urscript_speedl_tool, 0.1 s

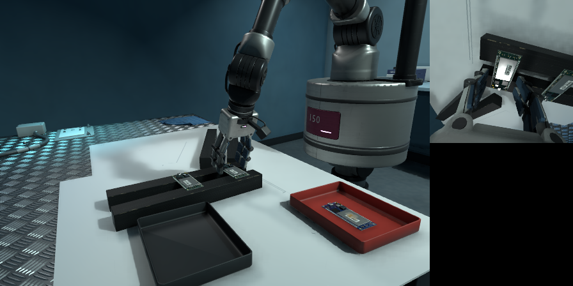R 31 272 722, -17 94 30, -88 0 -48, 64. Camera 340, -1 29 96, 100 4 0

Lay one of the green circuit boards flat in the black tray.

speedl(in_tool([0.000, 0.000, 0.000, 0.00, 0.00, 0.00]), a=5)
rq_move(171)
